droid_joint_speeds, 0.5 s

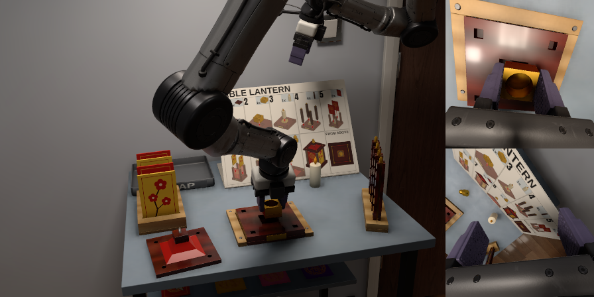R joints 11 44 -33 138 -151 102 32, 364 -240 369, 34 -3 -94, 32 -94 14, 94. L joints 26 32 -98 98 8 -53 -127, 249 92 66, 23 -20 -95, -66 -75 0, 42. Torso joints 620. Base. Camera -301 895 593, 61 -70 -36, -77 -64 -6

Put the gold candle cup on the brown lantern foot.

[0.00, 0.00, 0.00, 0.00, 0.00, 0.00, 0.00, 0.00, 0.00, 0.02, 0.01, -0.02, 0.00, 0.03, 0.01, 0.66, 0.000, 0.000, 0.000, 0.000]
